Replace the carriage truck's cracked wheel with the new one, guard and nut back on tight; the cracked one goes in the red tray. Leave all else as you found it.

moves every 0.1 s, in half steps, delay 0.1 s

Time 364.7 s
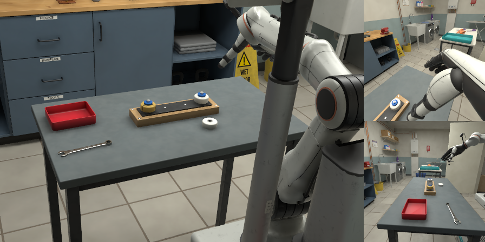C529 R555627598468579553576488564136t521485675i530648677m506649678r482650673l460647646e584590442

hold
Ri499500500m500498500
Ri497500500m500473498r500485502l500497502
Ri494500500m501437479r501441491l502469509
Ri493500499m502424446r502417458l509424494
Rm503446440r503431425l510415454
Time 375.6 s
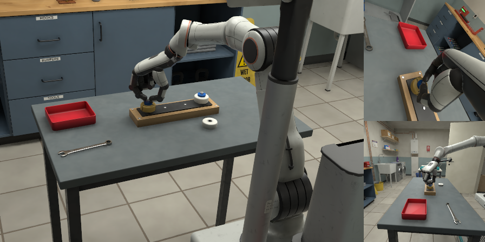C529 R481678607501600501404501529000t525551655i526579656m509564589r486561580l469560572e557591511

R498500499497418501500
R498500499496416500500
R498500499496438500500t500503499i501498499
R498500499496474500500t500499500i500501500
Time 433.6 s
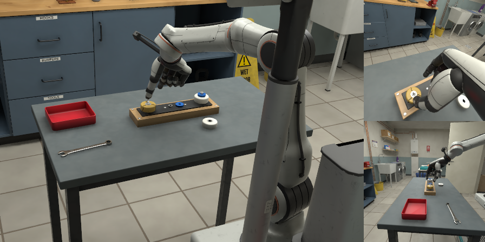C529 R486666608466593517545500589043t522522677i521611678m509562605r486557594l470556584e563583489

R480528487503530508500
R493544495
R501546498
R503534499500500500500
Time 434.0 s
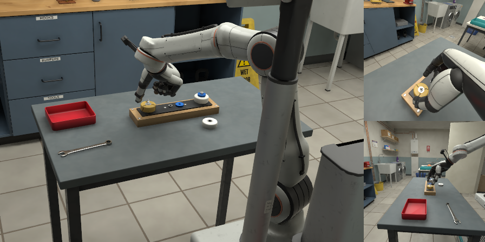C529 R481671606466590528564500577044t522521677i522611678m509562605r486557594l470556584e558585492

R503524497
R503518497
R503514499
R503514499t500503500i500497500
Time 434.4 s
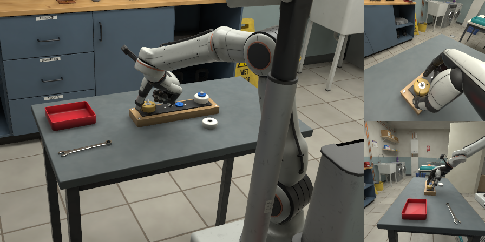C529 R481678605466590528564500577044t522521677i522611678m509562605r486557594l470556584e556585493

R503508499t500506500i500495500
Ri500495500
Rt500505500i500495500
Rt500504500i500495500
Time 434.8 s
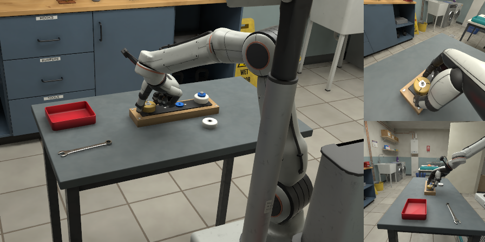C529 R482680606466590528564500577037t522526677i522607678m509562605r486557594l470556584e556585493

Rt500504500i500495500
Rt500504500i500494500
Rt500504500i500499500
R501500498t500504500
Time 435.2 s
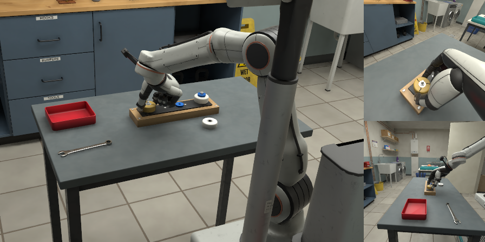C529 R482680606466590528564500577030t522531677i522603679m509562605r486557594l470556584e556585493

Rt500502500i500495499
Rt501507499i501488498m500500497r500500497l500500498
Rt501512497i502482496m500499495r500500496l500500496
Rt501514497i502482496r500500496l501500496
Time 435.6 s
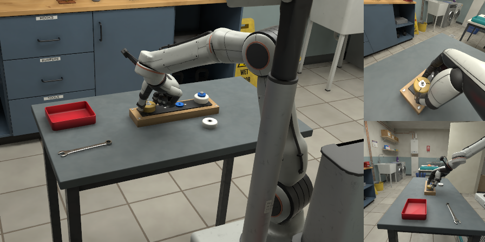C529 R482680606466590528564500577028t522532677i522602678m509562603r486557592l470556583e556585493

Rm500500495r500500496l501501496
Rm500500495r500500496l501501496
Rr500501496
Rm500500496r500501496l500501497
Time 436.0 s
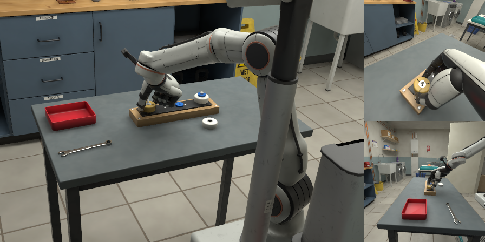C529 R482680606466590528564500577027t522533676i522601678m509561597r486557587l470557578e556585494

R501496498m500500496r499501496l500501497
R501486498
R501472498m500501497r499501497l500501497
R501454498
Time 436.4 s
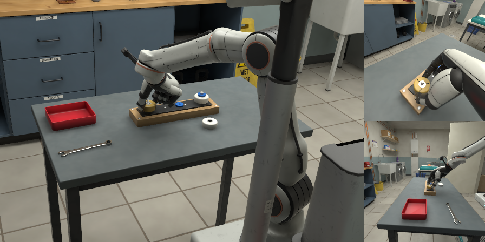C529 R482679606466590528564500577027t522533676i522601678m509561593r486558583l470558575e556585493

R501442498t501514497m500502498r500502498l500501498
R495436498500498500500
R484440497500496500500m500502498r500502499
R457456494500494500500
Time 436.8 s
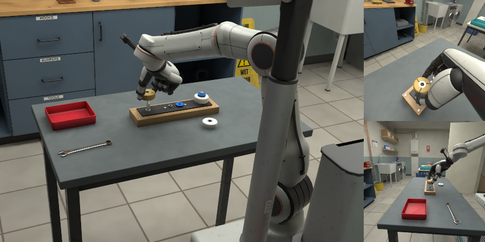C529 R480667605466590528563500578028t521532676i522601678m509563590r486560580l469559572e558584491

R428470490500490500500
R397486486500486500500
R379494482502484501500
R369498480501482503500
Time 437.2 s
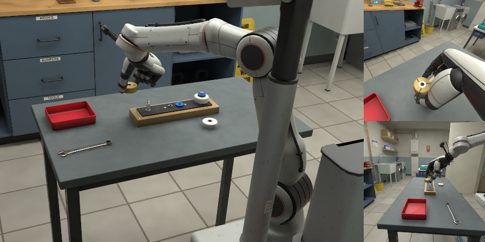C529 R465662603465590525558500582029t521532676i522601678m509564589r486560580l469559572e552586494

R369498480501480503500
R371498481501482503500
R375502482501482503500
R395512485501484503500
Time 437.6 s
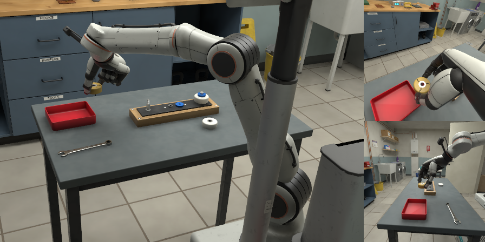C529 R432662598462590520545500589029t521532676i522601678m509564589r486560580l469559572e537593500

R426524490500488504500
R457538494500492504500
R486548498
R498540499
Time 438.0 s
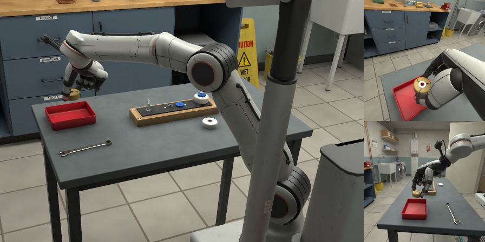C529 R418669596460590517539500592029t521532676i522601678m509564589r486560580l469559572e526601503

R503522499
R504506500
hold
hold
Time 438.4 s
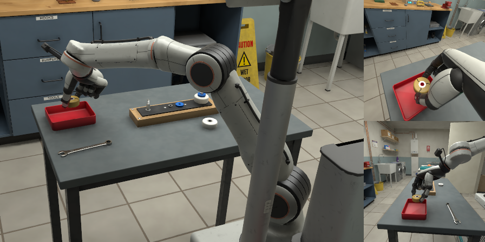C529 R417674596459590517538500592029t521532676i522601678m509564589r486560580l469559572e525602503

hold
hold
hold
R504498500
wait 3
R496512500
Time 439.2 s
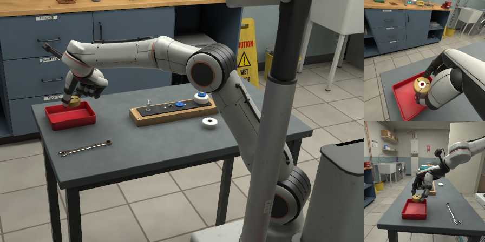C529 R418674596459590517538500592029t521532676i522601678m509564589r486560580l469559572e525601503

R490530502
R490546502500498500500
R495548502
R500540500
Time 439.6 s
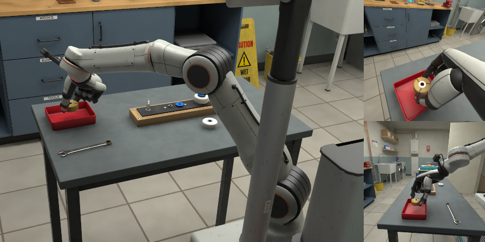C529 R416679596460590517538500592029t521532676i522601678m509564589r486560580l469559572e523604505

R503530499
R503520499
R503514499t501511498i501488498
Rt500504499i500496499
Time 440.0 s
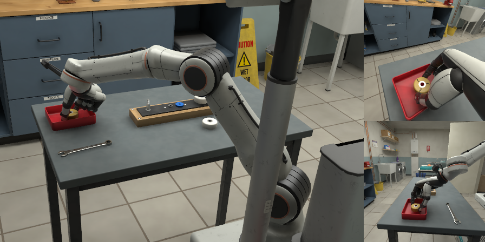C529 R415688597459590516538500593029t521532676i522601678m509564589r486560580l469559572e521605506

Rt500499500i500501500
Rt500499500i500501500
Rt500498500i500502500
Rt500498500i500502500
Rt500494500i500506500m500499503r500499502l500499502
Rt500494500m500499508r500498506
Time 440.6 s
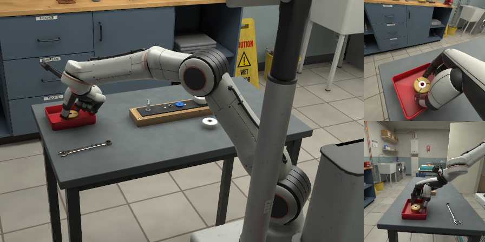C529 R415689597459590517538500593033t521530676i521604678m509564589r486560580l469559572e521605506

R503498499i500504500m500499508r500498505l501497507
Rm500500509r500498509l501499505
Rm500499508r500499507l502497505
Rm500499507r500499506l501498504
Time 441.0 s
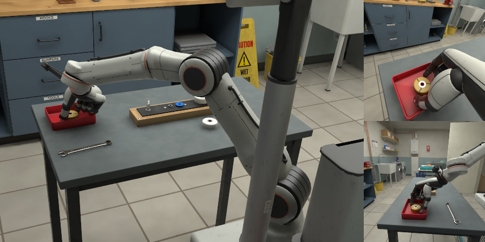C529 R415689597459590517538500593041t521524676i521609678m509563598r486558587l469556578e521605506

Rl501499504
Rr500500502
Rl500501502
R503494499l500501502
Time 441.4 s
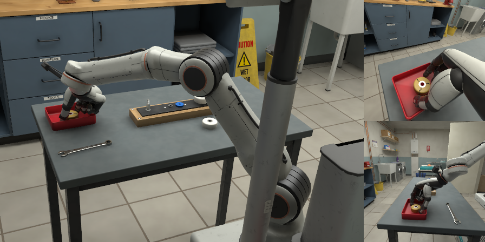C529 R415689597459590517538500593040t521524676i521609678m509562605r486557593l470555583e521605506

R503476499
R503450499
R507424499
R515408500500502500500t500497500i500503500
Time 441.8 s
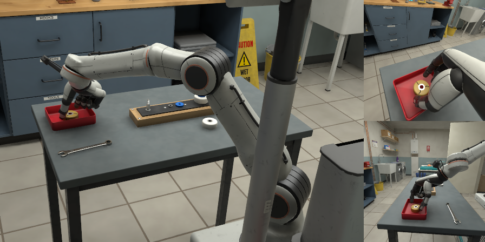C529 R415682597459590517538500593040t521524676i521609678m509562605r486557594l470556585e522604505

R537408501500506500500
R565422500498510499500
R602444501498514499500
R631470500499518497500
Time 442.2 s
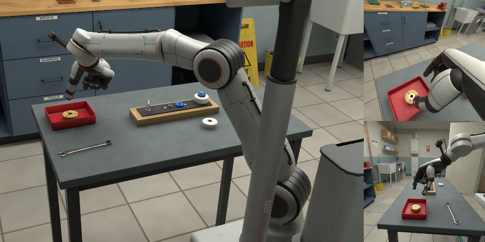C529 R426664597460590519543500590044t521521676i521612678m509562605r486557594l470556585e529598502

R643488501499522497500
R648494501499524497500
R646498500497522497500
R646500500498522495500
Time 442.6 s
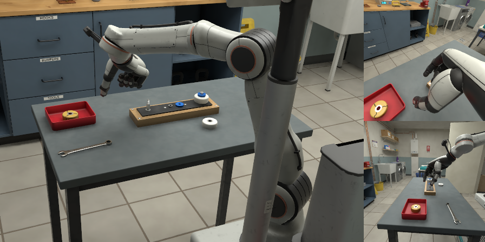C529 R456662598463590524556501583044t521521676i521612678m509562605r486557594l470556585e547588495

R645500502498524495500
R645498502498524495500
R647498503498522495500
R648498501497524497500
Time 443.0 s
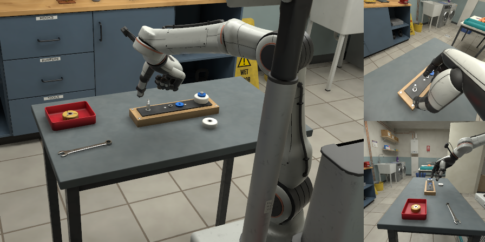C529 R488661598469591529569501573044t521521676i521612678m509562605r486557594l470556585e562583486

R646498500497524497500
R646500500498524495500
R641508503498522495500
R628520501498520495500
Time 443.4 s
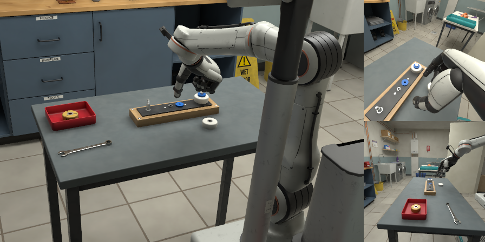C529 R519661599474591532579501561044t521521676i521612678m509562605r486557594l470556585e574582476

R597542497499516497500
R561558494499512497500
R531560494
R513552495
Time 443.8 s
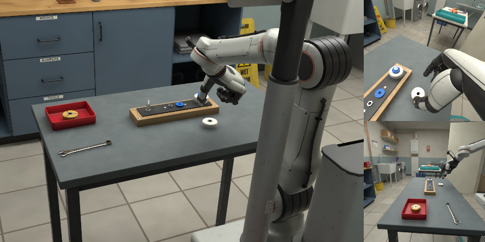C529 R537671599478592533585501553044t521521676i521612678m509562605r486557594l470556585e577582471

R503538497
R502524496
hold
R503502499
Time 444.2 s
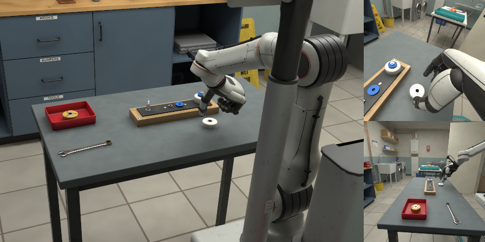C529 R538678598479592533585500552044t521521676i521612678m509562605r486557594l470556585e576582473

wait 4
R500500500
hold
R500500500
hold
hold
R497512503
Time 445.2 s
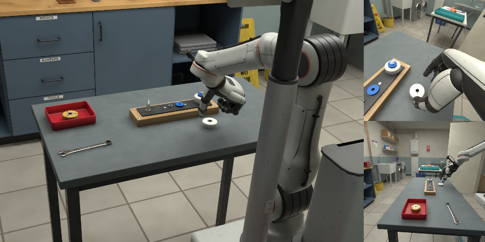C529 R538678598479592533585500552044t521521676i521612678m509562605r486557594l470556585e576582474

R491526507
R490532507
R494530504500498500500
R497528501
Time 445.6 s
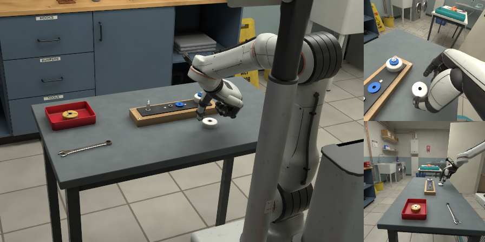C529 R537683599479592533585500552044t521521676i521612678m509562605r486557594l470556585e573582477

R500526500
R501522498
R503516499
R503506499
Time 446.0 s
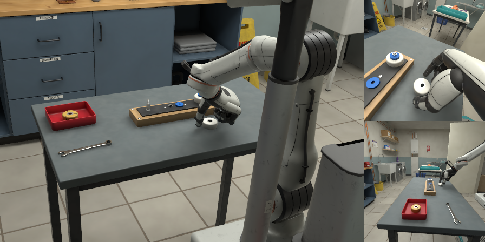C529 R536689600479592533585500553044t521521676i521612678m509562605r486557594l470556585e572582480

hold
R500498500
Rt500504500i500497500
Rt500507500i500495500
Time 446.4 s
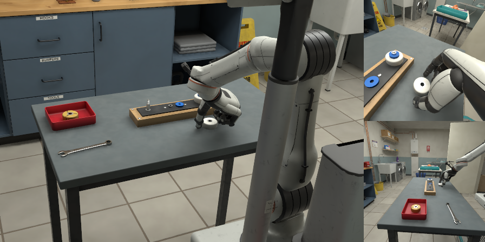C529 R536690600479592533585500553044t521521676i521612678m509562605r486557594l470556585e571582480

Ri500495500
Rt500505500i500495500
Rt500504500i500495500
Ri500495500
